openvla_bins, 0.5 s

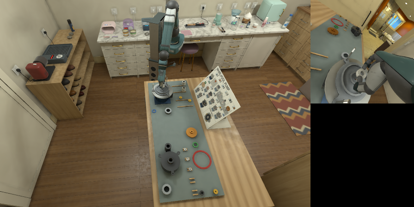R 60 -140 1240, 9 64 76, -34 74 -59, 14, tips 18 26 107, 17 66 108, 6 45 63. Base. Camera 1921, 0 -63 -78

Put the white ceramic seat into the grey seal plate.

128 134 136 128 128 128 0 128 128 128 128 128 128 128 128 128 128 128 128
